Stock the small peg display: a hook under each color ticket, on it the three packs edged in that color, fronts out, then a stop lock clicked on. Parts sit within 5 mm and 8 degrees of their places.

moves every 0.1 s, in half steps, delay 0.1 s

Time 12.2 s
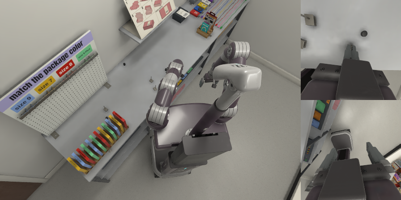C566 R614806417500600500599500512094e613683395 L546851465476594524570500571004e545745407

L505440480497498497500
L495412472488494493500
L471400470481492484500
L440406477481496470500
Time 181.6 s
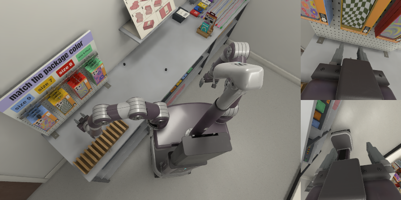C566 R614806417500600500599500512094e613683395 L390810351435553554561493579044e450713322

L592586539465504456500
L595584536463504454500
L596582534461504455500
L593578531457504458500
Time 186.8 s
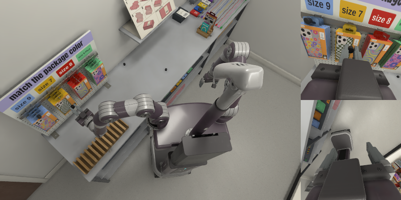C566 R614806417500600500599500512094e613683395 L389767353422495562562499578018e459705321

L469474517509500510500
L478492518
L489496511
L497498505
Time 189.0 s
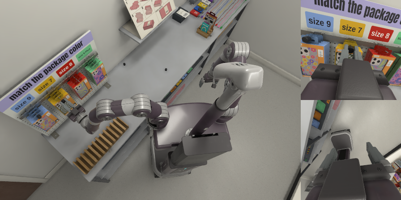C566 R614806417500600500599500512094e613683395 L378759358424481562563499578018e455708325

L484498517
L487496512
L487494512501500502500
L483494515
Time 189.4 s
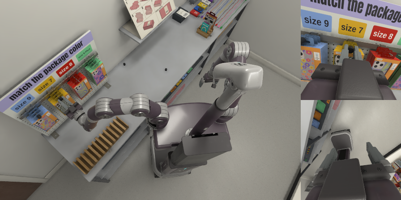C566 R614806417500600500599500512094e613683395 L374759361423481561563499578018e454710328

L483496515
L482496517
L480496518
L482496517
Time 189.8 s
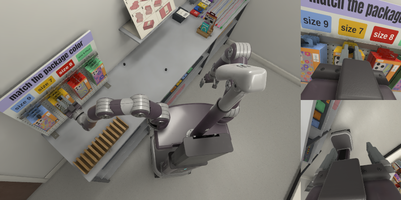C566 R615806416500600501599500512094e613683395 L373758362424480561563499578018e453711329

L491498511
L497498505
L499500502500500500500
hold
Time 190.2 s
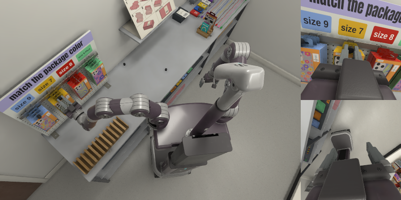C566 R614806417500600500599500512094e613683395 L373759362423480561563499578018e453711329

hold
L502498501
L506500498
hold
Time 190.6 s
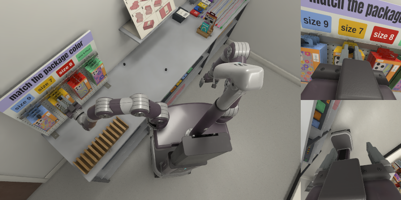C566 R614806417500600500599500511094e613683395 L374759362423480561562499578018e453710329

hold
hold
hold
L505498496500500500526
hold
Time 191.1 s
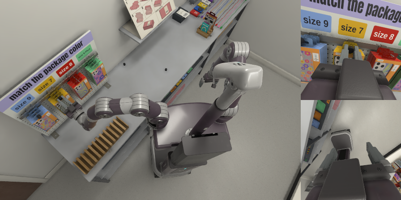C566 R614806417500600500599500512094e613683395 L374759362423480561562499578018e453710329

hold
hold
L503498497
L514498490
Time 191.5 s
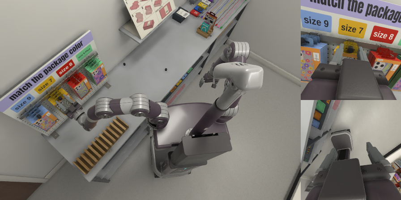C566 R614806417500600500599500512094e613683395 L374759362423480561562499578044e454710328

L527496478
L543494466
L551498459
L543498466
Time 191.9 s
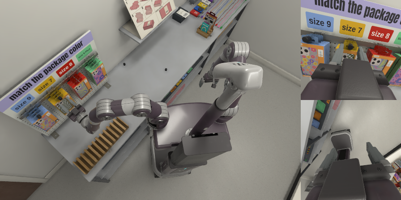C566 R614806417500600500599500512094e613683395 L381759356423481561562499578044e456708325

L531498477
L519498487
L511498493
L505498496
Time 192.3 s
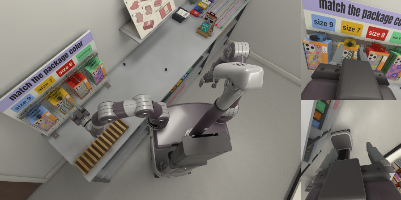C566 R614806417500600500599500512094e613683395 L387759352423481561562499578044e458707321

hold
hold
hold
B504496500
B511488500
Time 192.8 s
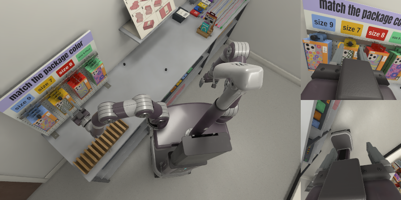C566 R614806417500600500599500512094e613683395 L387759352423480561562499578044e458707321

B520479499
B527471499
L509494510 B533465499
B538460499
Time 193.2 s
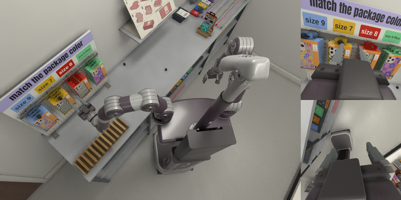C566 R623806427500600500599500511094e621683404 L396759362423480561563499578044e466706330

B542456499
B544454499
B544453498
B543454498
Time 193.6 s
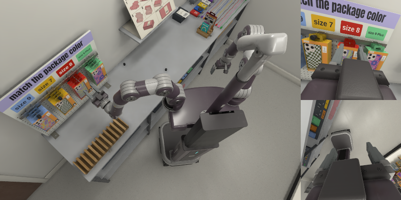C566 R640806448500600500599500511094e638683423 L413759384424480562563499578044e482707350

B540457499
B536462499
B531467499
B525474499
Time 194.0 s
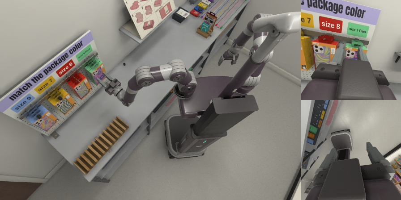C566 R657807467500600500599500511094e655683443 L430758404424480562563499578044e499707371

B517482499
B509490500
hold
hold
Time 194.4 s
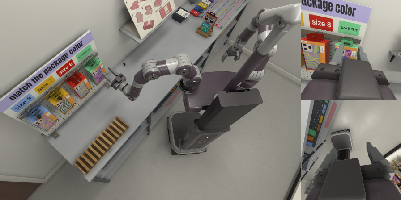C566 R664807474500600500599500510094e662683452 L436758412424480562563499578044e507707380

hold
hold
hold
hold
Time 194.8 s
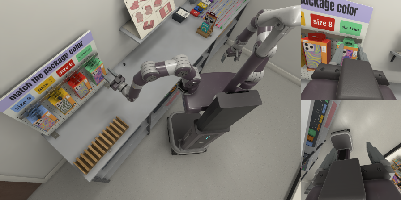C566 R663806473500600500599500511094e662683452 L435759411424480562563499577044e507707380

hold
hold
L508516512496506493500
L515536533491512484500
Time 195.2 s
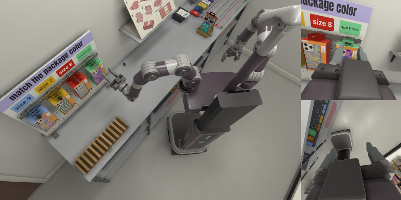C566 R663806474500600500599500510094e662683452 L436759411424481562564499577044e507707380

L524558558485518475500
L531576577479524468500
L533588584475528463500
L532592587475528461500
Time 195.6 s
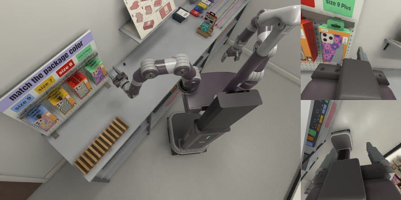C566 R663806474500600500599500510094e662683452 L441774425433504574574493567044e506707383

L527594586473526462500
L524596582472524464500
L523594583470522467500
L519592584470520467500
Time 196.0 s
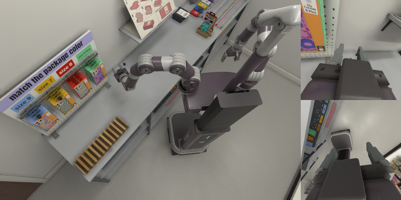C566 R663806474500600500599500511094e662683452 L446795444454536581583483554044e502710393

L517590585469518471500
L517586585470516475500
L517582587471512479500
L518580588471510483500
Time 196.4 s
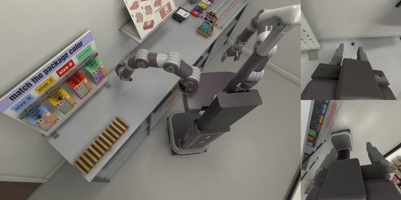C566 R663806474500600500599500511094e662683452 L449816463475560576585476547044e497719408

L521580585470506488500
L524580581465500493500
L522582575461492502500
L518578568460486513500
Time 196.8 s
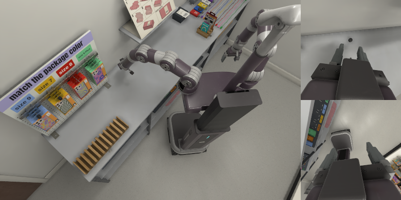C566 R663806474500600500599500510094e662683452 L453834481483579559585481550044e498730425

L510560551471486516500
L501542533485490514500
L496524518494494508500
L498510507
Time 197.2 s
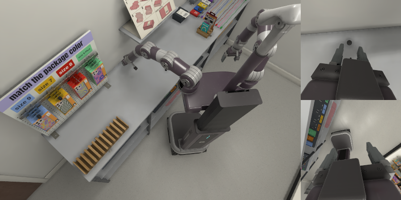C566 R663806474500600500599500510094e662683452 L455847491472587541581499558044e504741440

L499502502
hold
hold
hold
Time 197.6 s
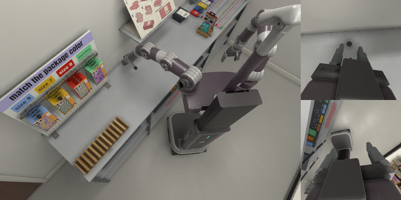C566 R663806474500600500599500510094e662683452 L454848492471587541581499559044e505743441

hold
L495510504
L486524510
L483534515
L484536517
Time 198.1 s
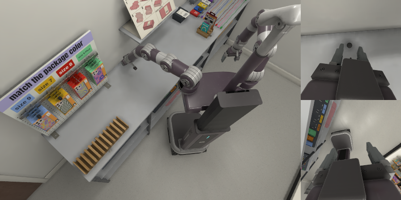C566 R663806474500600500599500510094e662683452 L453851493471587541581499559044e505748441

L489526511499500502500
L495512505
L499502502
hold
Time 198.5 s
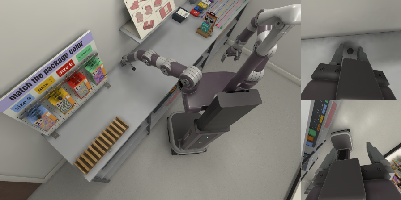C566 R663806474500600500599500510094e662683452 L450857496470587540581501559044e507760440

hold
L501498498500498500460
L501498498500498500460
L501496498500500500473
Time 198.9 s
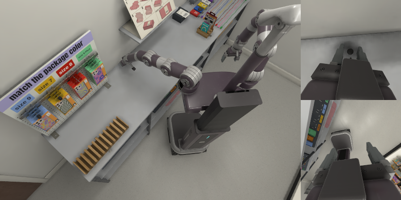C566 R663806474500600500599500510094e662683452 L450858496470587540581501559027e507761440

hold
hold
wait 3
L510478491502500499500
L514462475503502497500
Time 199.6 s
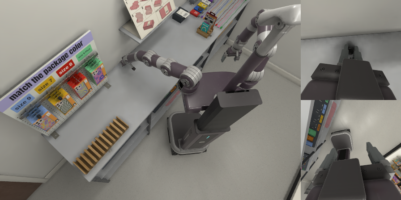C566 R663806474500600500599500510094e662683452 L449858496470587540581500559018e507761440

L508456446508506485500
L500458425516510475500
L488460410526512474500
L479468398535510478500
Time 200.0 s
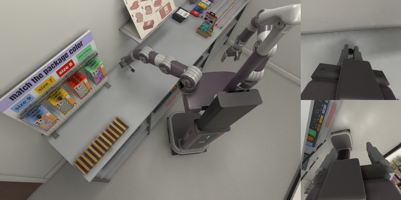C566 R663806474500600500599500511094e662683452 L450850486480586547582489556018e500746434

L473470391542504487500
L472468388542498495500
L472462388538494504500
L470456388536490511500
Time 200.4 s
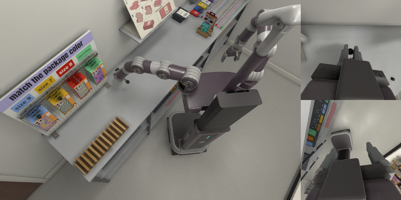C566 R663806474500600500599500510094e662683452 L445844464490571570582466547018e490745412

L470450390536488517500
L469440392533486524500
L468430397532484527500
L465422402531482529500
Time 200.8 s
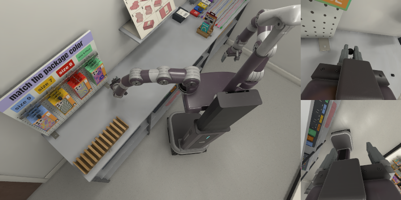C566 R663806474500600500599500510094e662683452 L438833440476549584582464545018e487744391

L464414406528482534500
L465410410526482534500
L464404414526480534500
L465400416526480536500
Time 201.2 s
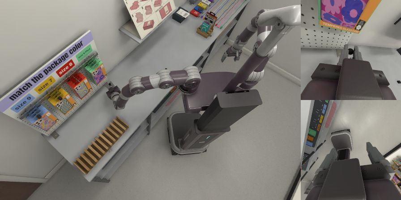C566 R663806474500600500599500510094e662683452 L430816420456524586583474550018e489741376

L467396418525478537500
L468394420523478537500
L470392421525478537500
L471388425525478537500
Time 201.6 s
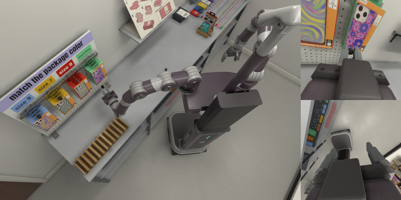C566 R663806474500600500599500510094e662683452 L423794402440495580579487559018e491737366

L472386427525476537500
L474386428525476539500
L473396439525478537500
L469412455522480534500
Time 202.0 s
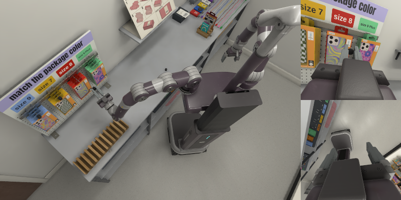C566 R663806474500600500599500510094e662683452 L416770386432465565570496571018e493734362

L468442482515486523500
L471472508
L478492516
L487496512
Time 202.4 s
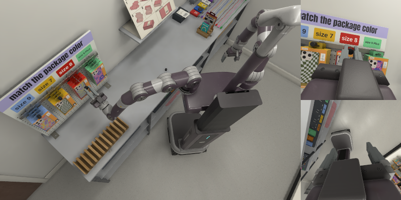C566 R663806474500600500599500510094e662683452 L409758381434448554563500577018e492737365

L495498505
L501496502
hold
hold
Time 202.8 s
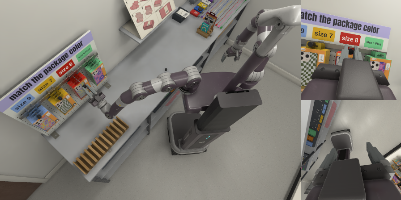C566 R663806474500600500599500510094e662683452 L407758383434448554563500578018e491738366

hold
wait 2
L494496508
L486496516
L481496522
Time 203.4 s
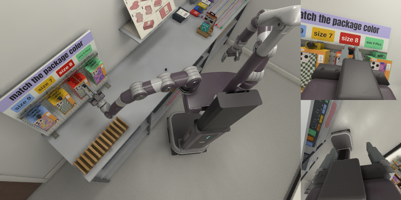C566 R663806474500600500599500510094e662683452 L405757384434448554563500577018e491739367

L479498522500498500500
L482496517
L485496514
L487496514
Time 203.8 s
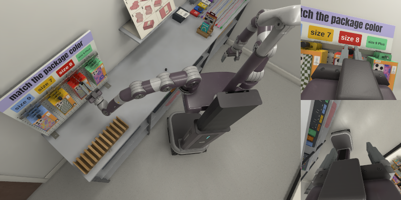C566 R663806474500600500599500510094e662683452 L401757388434448553563500578018e490742370

L489496511
L487496514
L480494520
L475496523
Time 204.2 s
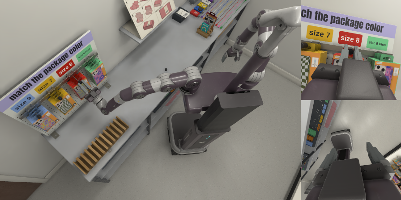C566 R664806473500600501599500511094e662683452 L399757389434447553563500578019e490745372

L472496526499500498500
L480500520
L487500514
L494502508
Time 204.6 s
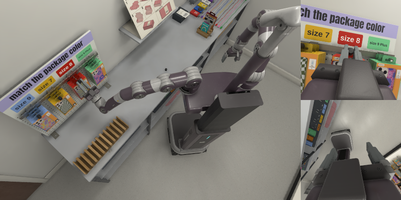C566 R664806473500600501599500511094e662683452 L397756391434447553563500578018e489747373

L501504502
L501506502
L501502504
hold
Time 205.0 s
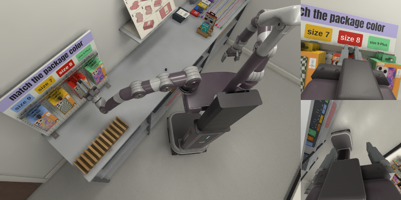C566 R663806474500600500599500510094e662683452 L397757391434447553563500578018e489746373

hold
L502502501
L506502498
hold
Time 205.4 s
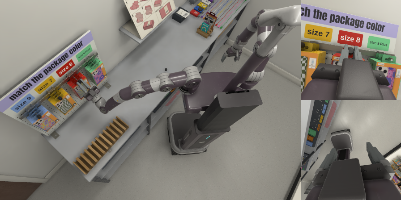C566 R663806474500600500599500510094e662683452 L397757391434447553563500578018e489746373

hold
hold
L508502498499500498526
hold
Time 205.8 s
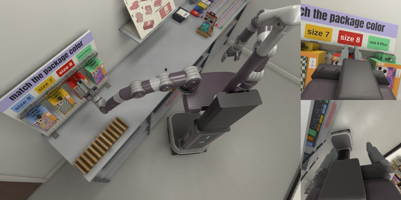C566 R663806474500600500599500510094e662683452 L398757391433448553563500578019e489745372

hold
hold
L513500494
L531502483498500501500
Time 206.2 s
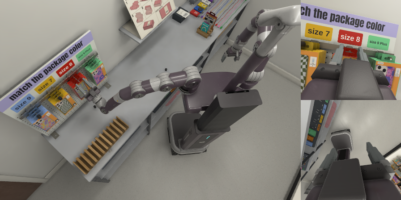C566 R663806474500600500599500510094e662683452 L398757390433448553563499578044e489744372

L554516494492502494500
L576542521486504485500
L584560550480504479500
L581568571476504473500
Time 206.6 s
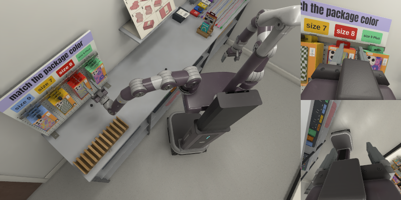C566 R663806474500600500599500510094e662683452 L411764392430458557563500577044e490734370

L580572582474506472500
L579574584471506470500
L581572584471508470500
L582570581469508469500
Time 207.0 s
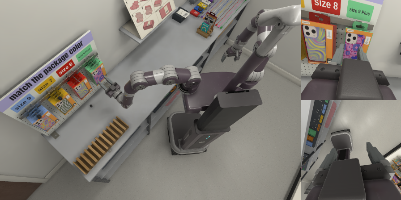C566 R663806474500600500599500510094e662683452 L428780410425486565565500576044e492723375

L584570581469508469500
L588570582469510471500
L590568579467510472500
L593566576467510472500
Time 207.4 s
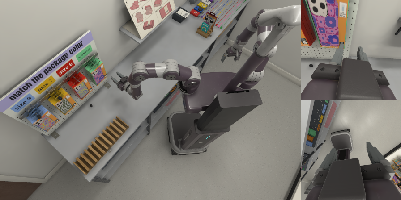C566 R663806474500600500599500510094e662683452 L446795427429517569570502571044e493717385

L597564573467512472500
L599562568467514472500
L603560565467514472500
L604558563468514473500
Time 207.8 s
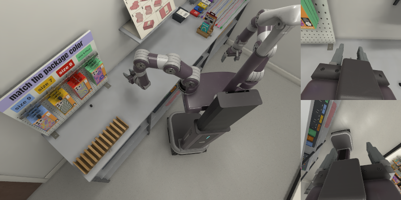C566 R663806474500600500599500510094e662683452 L467810443443548566577503564044e496713403

Re499500498 L607556560468514473500e532494603
L609554558468514475500
L610552555469516477500
L614550552467516478500
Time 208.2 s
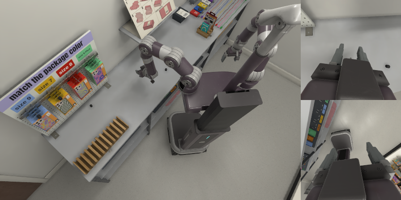C566 R663806474500600500599500510094e662683451 L490823457461573556583502555044e503711425

L615548550467514478500
L614544548470514481500
L614542548471514483500
L614542548471512483500
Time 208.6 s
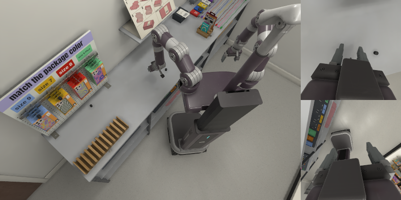C566 R663806474500600500599500510094e662683451 L514833468478589540589502546044e521712447

L615540543471512485500
L613538542472512487500
L593538537478508489500
L561538527487506491500
